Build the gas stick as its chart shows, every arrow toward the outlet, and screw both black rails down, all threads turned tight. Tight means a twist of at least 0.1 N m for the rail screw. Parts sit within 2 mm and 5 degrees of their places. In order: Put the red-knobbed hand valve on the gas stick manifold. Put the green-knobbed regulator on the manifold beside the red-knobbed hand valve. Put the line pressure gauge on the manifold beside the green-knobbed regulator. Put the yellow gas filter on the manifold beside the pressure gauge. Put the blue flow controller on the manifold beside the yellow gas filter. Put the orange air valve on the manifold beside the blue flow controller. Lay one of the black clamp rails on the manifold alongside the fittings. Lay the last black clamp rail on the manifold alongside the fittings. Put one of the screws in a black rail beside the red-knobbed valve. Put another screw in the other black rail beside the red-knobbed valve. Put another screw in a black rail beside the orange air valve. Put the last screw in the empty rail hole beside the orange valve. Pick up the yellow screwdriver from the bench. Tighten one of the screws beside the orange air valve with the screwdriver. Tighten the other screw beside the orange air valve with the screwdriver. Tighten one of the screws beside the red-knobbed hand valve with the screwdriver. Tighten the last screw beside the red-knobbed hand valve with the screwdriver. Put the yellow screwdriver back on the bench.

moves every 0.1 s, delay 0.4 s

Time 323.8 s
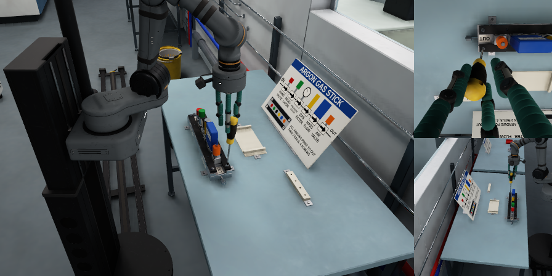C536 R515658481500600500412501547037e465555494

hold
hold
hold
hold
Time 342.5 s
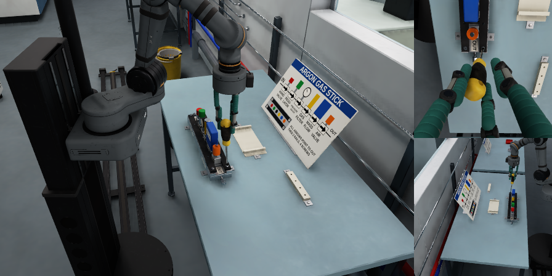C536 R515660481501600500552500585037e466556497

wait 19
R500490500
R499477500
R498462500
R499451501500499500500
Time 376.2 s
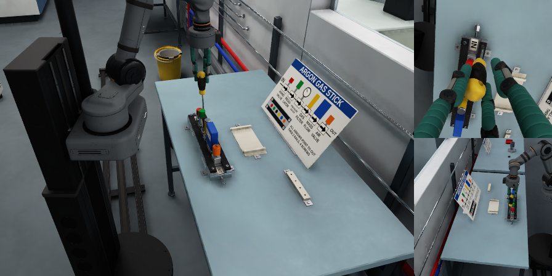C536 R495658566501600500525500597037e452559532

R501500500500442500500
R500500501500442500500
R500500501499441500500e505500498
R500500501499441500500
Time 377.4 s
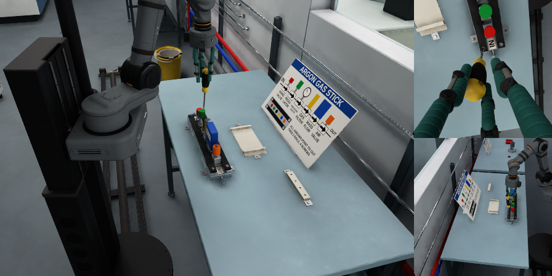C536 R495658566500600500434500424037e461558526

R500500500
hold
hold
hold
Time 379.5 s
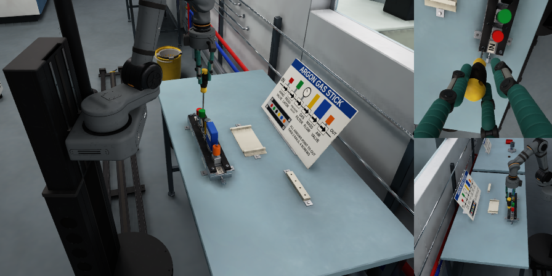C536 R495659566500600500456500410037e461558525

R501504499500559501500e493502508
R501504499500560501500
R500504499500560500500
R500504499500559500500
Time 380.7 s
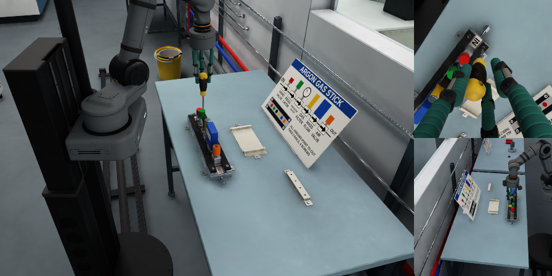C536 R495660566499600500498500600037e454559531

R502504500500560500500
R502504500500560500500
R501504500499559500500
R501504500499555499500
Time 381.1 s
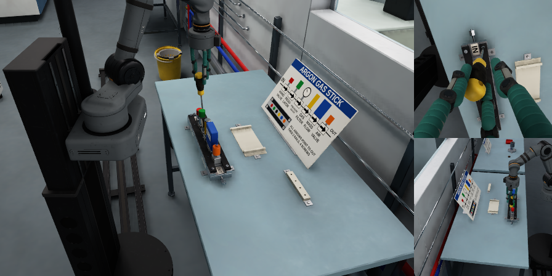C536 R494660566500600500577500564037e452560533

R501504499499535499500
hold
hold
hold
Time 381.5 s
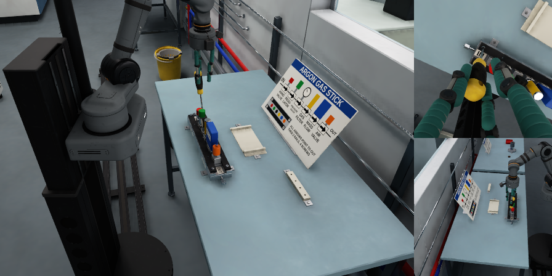C536 R494660566499600500598501480037e451561534

hold
R501500499
R501497499499497499500
R501496499499476499500e497500500
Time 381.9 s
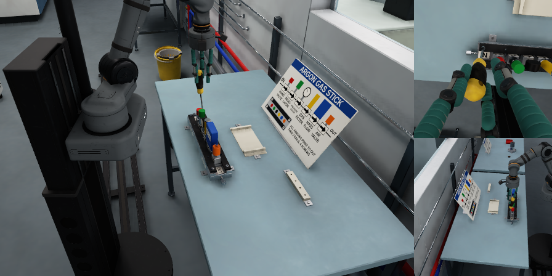C536 R494660566499600501588501452037e451561535

R501497498499453499500e499499500
R500499499500443499500
R501500500500442500500
R501501499500442500500
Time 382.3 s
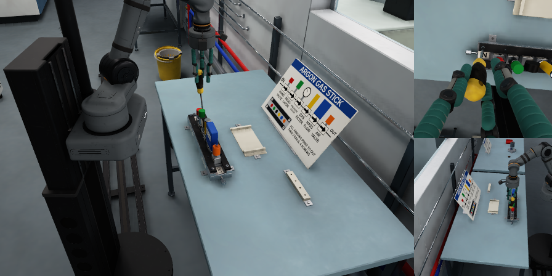C536 R495659566500600500591500458037e450561534

R501500499500442500500
R500500499500441500500
R500500499499441500500
R501500500500442500500
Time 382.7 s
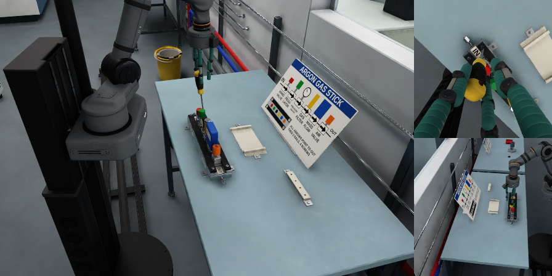C536 R495659566500600500591500541037e451560534

R501500500500442500500
R501500500500441500500
R500499501500441500500e504500498
R500500501499442500500
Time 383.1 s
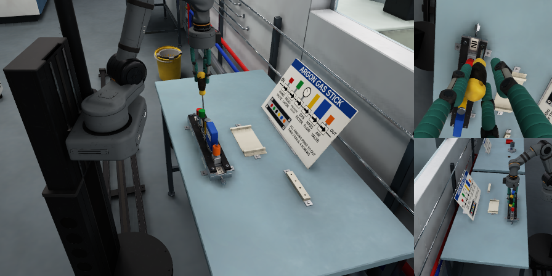C536 R495659565501600500525500597037e453559532

R500500501499442500500
R501500500500441500500
R501500500500442500500
R500500501500442500500
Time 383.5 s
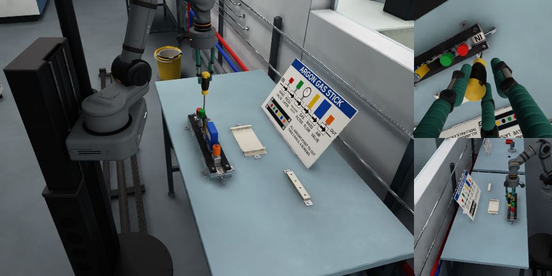C536 R495659566500600501440500580037e455558530

R499500501500441500500
R499500501500441500500
R499499500500442500500
R499499500500442499500e503500497
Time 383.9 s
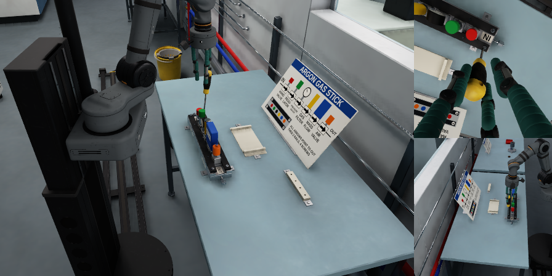C536 R496659566500600500400500504037e458558528

R500500500500446499500
R499500501500466500500
R500500500500488500500
hold
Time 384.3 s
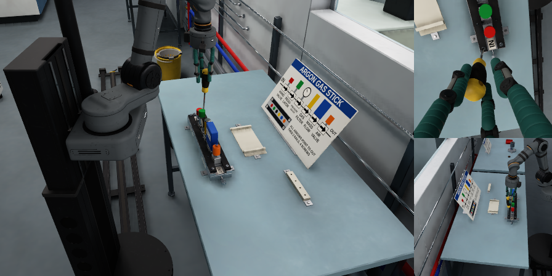C536 R495659566500600500434500424037e461558525

hold
hold
hold
hold
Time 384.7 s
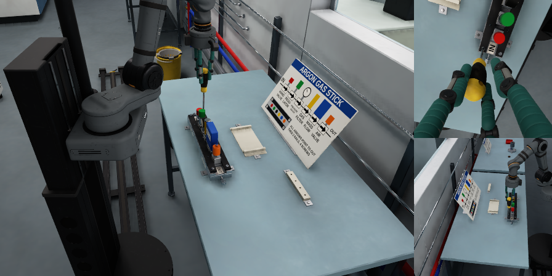C536 R495659566500600500471500404037e462558525

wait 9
R499502501
R498504502
R499504501
R500504501500502500500
R501505500500513500500
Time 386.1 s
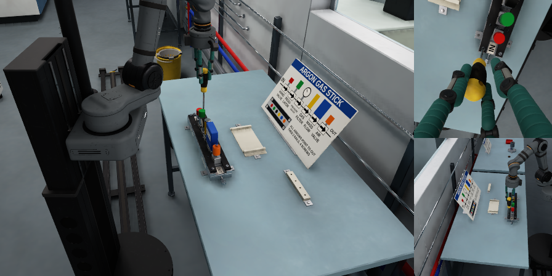C536 R495659566500600500470500404037e462558525

R501504500500525500500
R501504500500530500500
R501504500500531501500
R501504500500531501500
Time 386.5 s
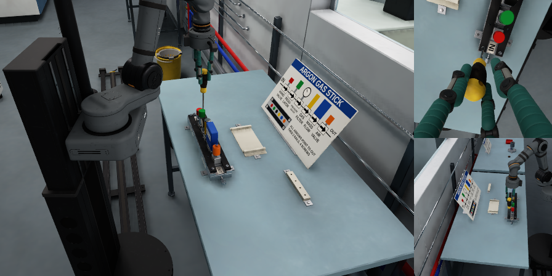C536 R495660567500600500467500406037e462558525

R501504500500531500500
R501504500499531500500
R501504500499531500500
R501504500500531500500
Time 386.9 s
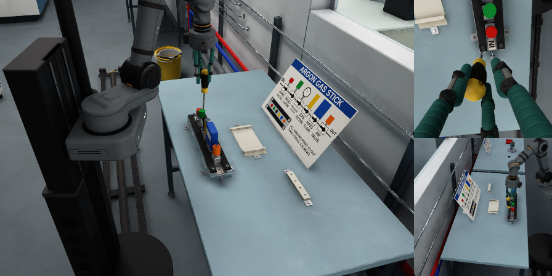C536 R495660566500600501429500429037e461558526

R501504499500531500500
R501504499500531500500
R501504500500531500500e495501506
R501504500500531500500
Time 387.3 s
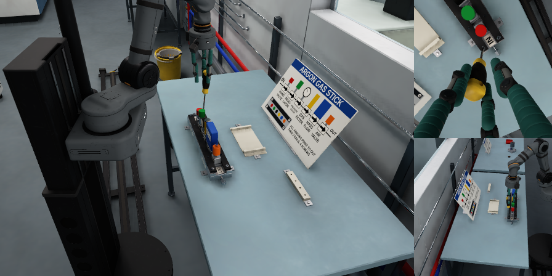C536 R495660566500600500405500469037e460558527

R500504500500531500500
R500504499500531500500
R501503499500531500500
R501503500500531500500
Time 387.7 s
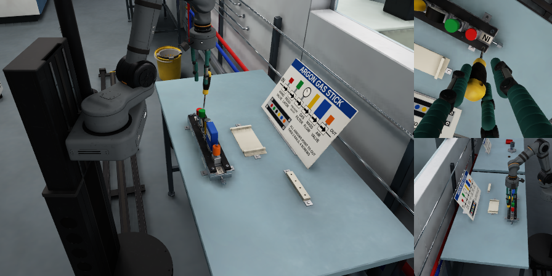C536 R495660566500600501401499515037e458558528

R500500501500499500500
hold
R501500500
hold
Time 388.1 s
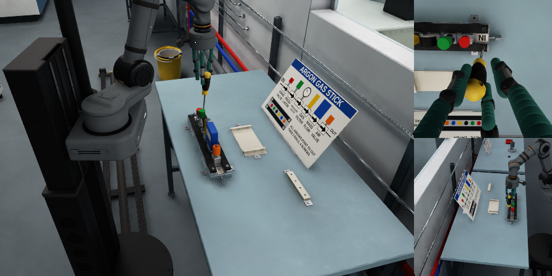C536 R495660566500600501418499557037e457558529

hold
hold
hold
hold
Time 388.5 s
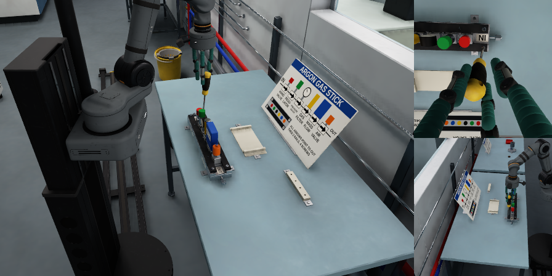C536 R495660566500600501415499552037e457558529

R499493500500494500500
R497487500500487500500
R494486499500476500500
R492494498500466499500
R491499499500461500500
R491499499500459500500
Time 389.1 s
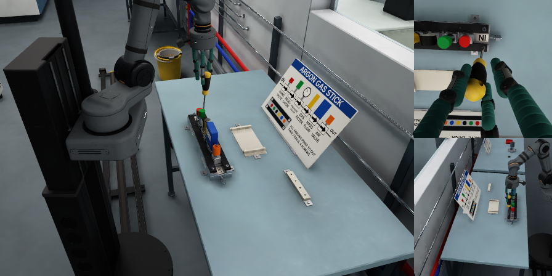C536 R495659566500600500413500549037e457558529

R490499498500458500500
R489498498500457500500
R490498499499457500500
R490499498499458500500e496499496
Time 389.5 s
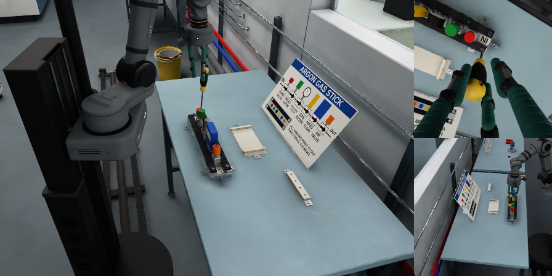C536 R492656566500600501400500504037e455557525

R490499498500458500500
R490498499500459499500
R492499498500465499500
R494501498500471500500
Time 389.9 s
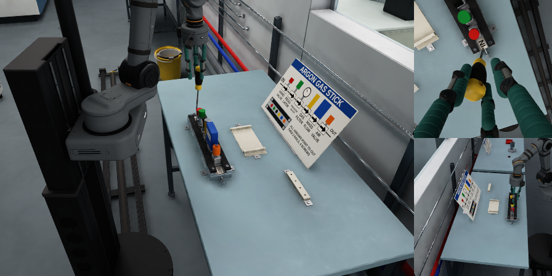C536 R487655565500600500418500442037e454556522

R495503499500480501500
R497505500499488500500
R499504500500494500500
R499502500500498500500
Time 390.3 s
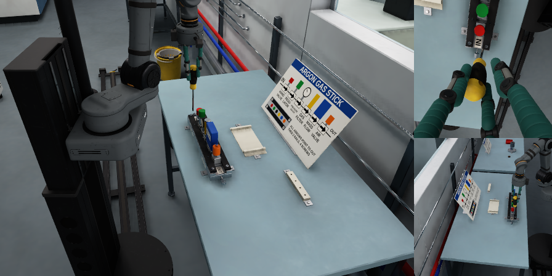C536 R483654564501600500465501406037e453555519

hold
hold
hold
hold
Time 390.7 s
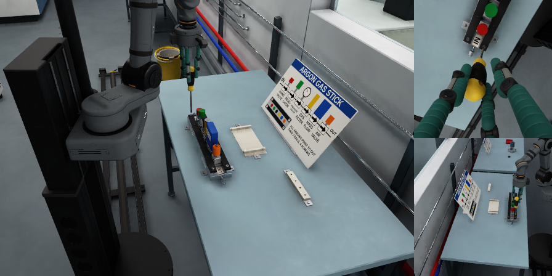C536 R482656564500600500487500401037e454555519

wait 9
R500501500
R500503500
R500505500
R500505500
R500504499
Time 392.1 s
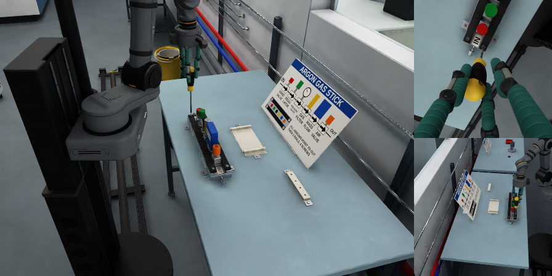C536 R482656564500600500487500401037e454555519

R500503500
R500503501
R500500501
hold
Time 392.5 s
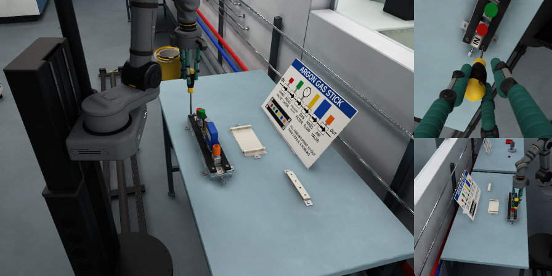C536 R482658564500600500487500401037e454556520

hold
R500500500
hold
hold
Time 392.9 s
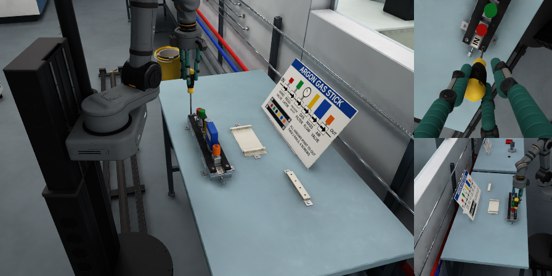C536 R482658564500600499487499401037e454556520

hold
R500502501
R500503500501504500500
R501503500501525500500
R502503501501547500500
R502503501500557501500
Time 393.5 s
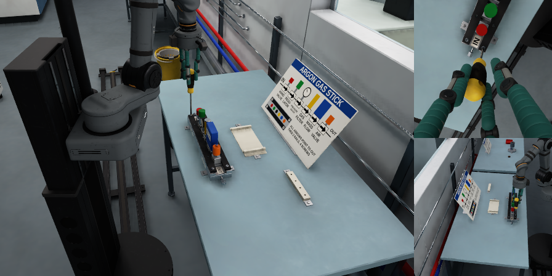C536 R482658564500600499487499401037e454556520

R502503501500559500500
R501503500501559500500
R501503499501559500500
R501503499501559500500
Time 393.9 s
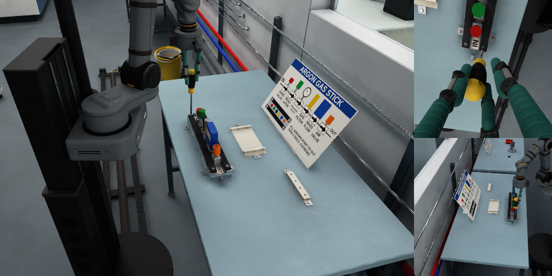C536 R482658564500600500452500412037e453555521

R501503499500559500500e490500507
R501503499500559500500
R500503499500560499500
R500503499500560499500
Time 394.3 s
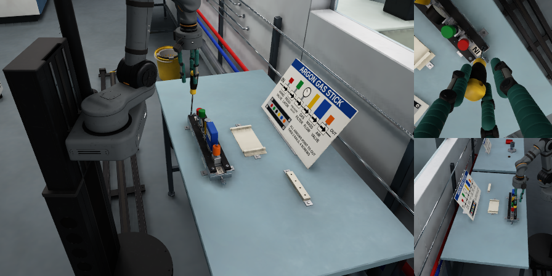C536 R482658563500600500402500482037e451556522

R500503499500556500500
R500503500500542500500
R500503500500528499500
R500503500500522499500
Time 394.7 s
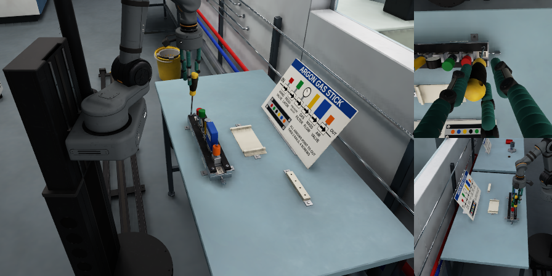C536 R482659563500600500425500566037e447556525

R501503500500520500500
R501503501500520500500
R500503501500523500500
R500503501500536499500
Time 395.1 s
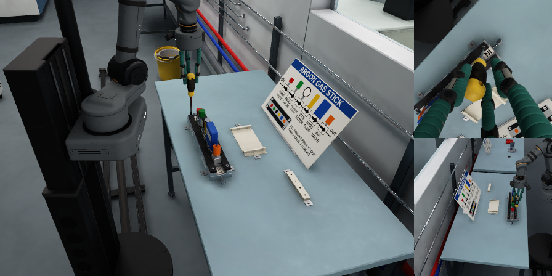C536 R482659563500600500480500598037e445556526

R499503500500551499500
R500503501500558500500
R500503501500559500500
R501503501500559500500
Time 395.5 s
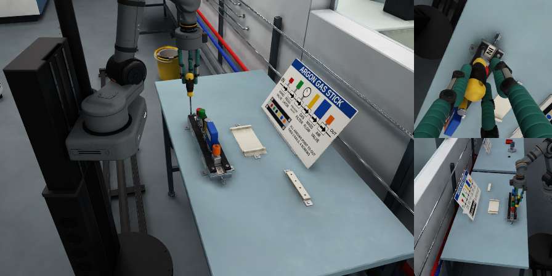C536 R482659563499600500511500599037e444556527

R500503501500559499500
R500503501500559499500
R501503500500555499500
R501503500500535500500
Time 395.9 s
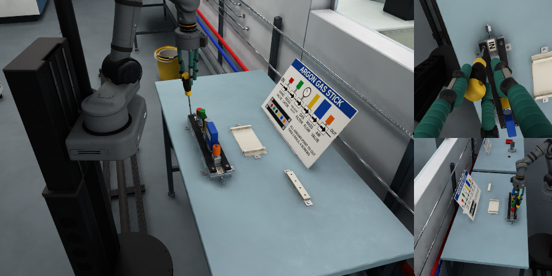C536 R481659563499600500581501559037e442557529

hold
R501503500
hold
hold
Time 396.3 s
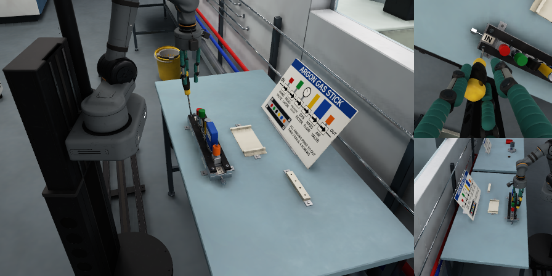C536 R481659563499600500597501477037e441557530

R501499500
R501496500500496499500
R500496499500476499500e496500499
R499498498499454499500
R500499499499444499500
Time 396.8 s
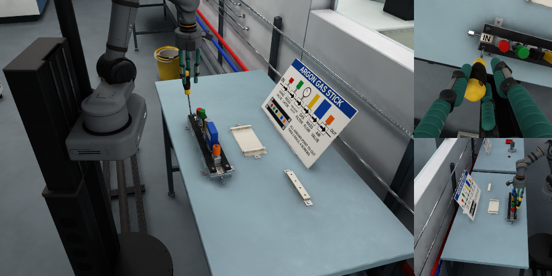C536 R481659563499600500594501467037e441557530

R501500499500442500500
R502500499500441501500
R501500499500441500500
R501500499500442500500
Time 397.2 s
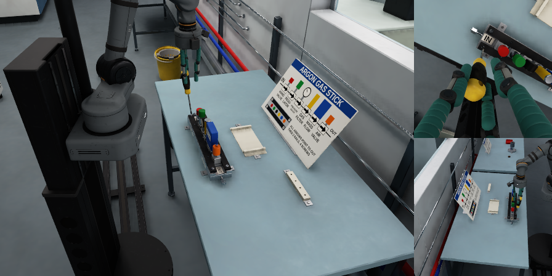C536 R481658563500600500600500503037e440557530

R501500499500442500500
R502500500500441500500
R502500501500441500500
R501500501499442500500e506500498
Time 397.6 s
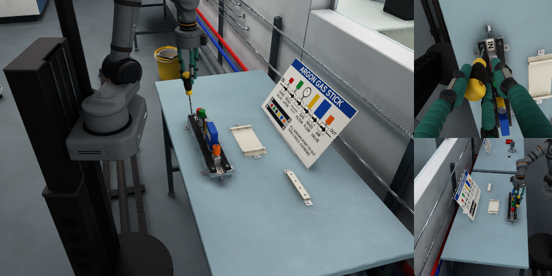C536 R482657562500600500560500580037e442556528

R501500501499442500500
R500500501500441500500
R501500501500441500500
R501500501500442500500
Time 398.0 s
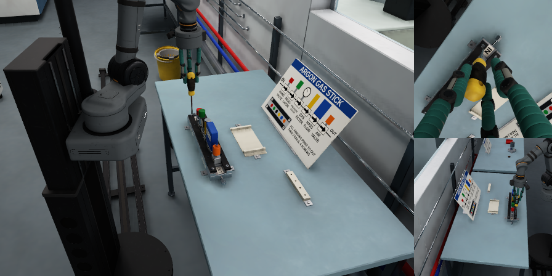C536 R483658562501600500476500597037e445556525

R500500501500442500500
R499500501500441500500e505500497
R499499501500441500500
R498499502500442499500
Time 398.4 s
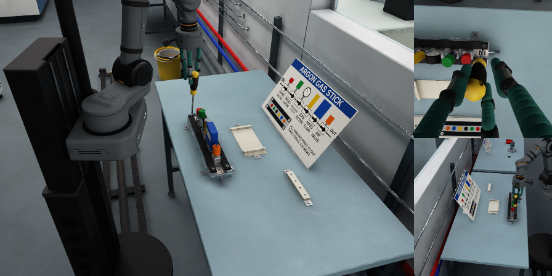C536 R483658563500600500409500541037e448556523

R499500501500442499500
R499500500499442500500
R499500500499446500500
R499500500500466500500
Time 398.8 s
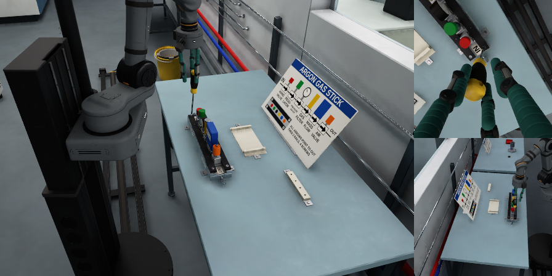C536 R483657563500600500411500455037e451555521

hold
hold
R500500500500500500500
hold
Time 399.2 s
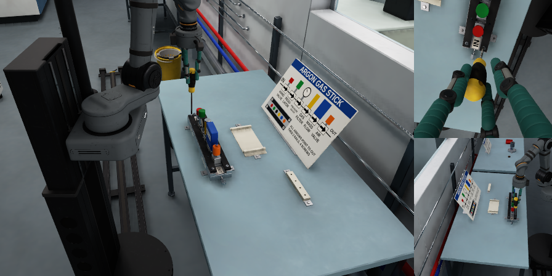C536 R482658564500600500476500403037e454556519

hold
hold
hold
hold
hold
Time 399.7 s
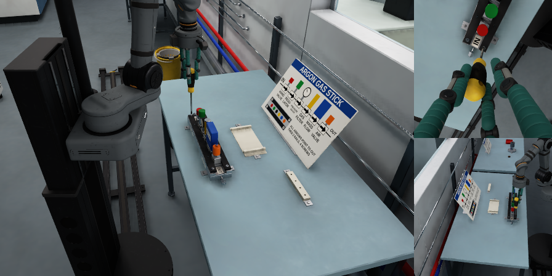C536 R482658564500600500487500401037e455556519

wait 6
R499502501
R498504501
R499505500
R500504500500504500500
R501504501501525500500
R502504501501547500500
R502504501500557500500e492500507
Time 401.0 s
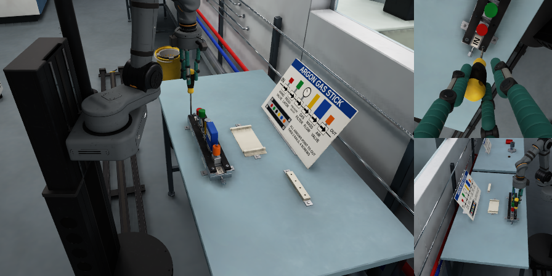C536 R482659564500600500487500401037e455556519

R502504500500559500500e491500508
R502504499501559500500e491500506
R502504499501559500500
R502504499500559500500
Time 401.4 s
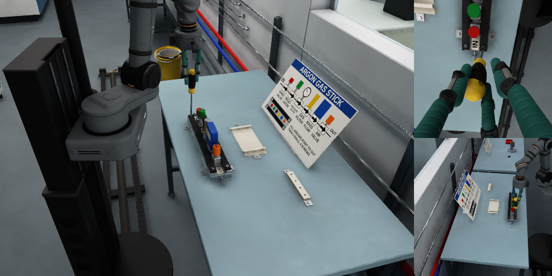C536 R482659564500600500443500418037e454556520

R501504499500559500500
R501504499500559500500
R500504498500559500500
R500504499500560500500
